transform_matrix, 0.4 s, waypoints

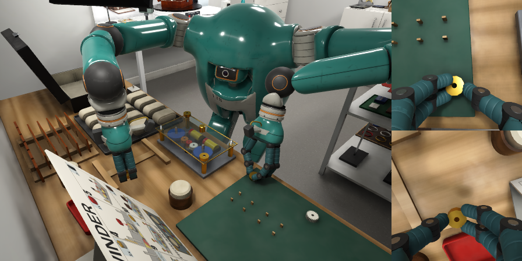R 630 -80 864, -1 1 -100, 63 78 0, 13, tips 0 -18 145, 12 13 146, -12 12 146. L 457 192 828, 37 -5 -93, -47 -87 -14, 11, tips 0 15 145, 12 -13 147, -12 -14 146. Base. Camera 953 273 1291, -73 -37 -57, -45 89 -1
right matrix: -0.778 0.628 -0.012 0.630 0.628 0.778 0.007 -0.080 0.014 -0.002 -1.000 0.864; gripper: 0.013; thumb: 0.000 -0.018 0.145; index: 0.012 0.013 0.146; middle: -0.012 0.012 0.146
left matrix: 0.803 -0.470 0.366 0.457 -0.490 -0.871 -0.045 0.192 0.340 -0.143 -0.930 0.828; gripper: 0.011; thumb: 0.000 0.015 0.145; index: 0.012 -0.013 0.147; middle: -0.012 -0.014 0.146
base: 0.000 0.000 0.000

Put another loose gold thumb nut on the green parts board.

right matrix: -0.371 0.929 -0.005 0.630 0.929 0.371 0.008 -0.080 0.010 -0.002 -1.000 0.828; gripper: 0.000; thumb: 0.000 0.002 0.137; index: 0.012 -0.005 0.138; middle: -0.012 -0.003 0.140
left matrix: 0.804 -0.471 0.363 0.456 -0.490 -0.870 -0.044 0.192 0.337 -0.142 -0.931 0.826; gripper: 0.000; thumb: 0.000 0.003 0.140; index: 0.012 -0.005 0.144; middle: -0.012 0.000 0.141
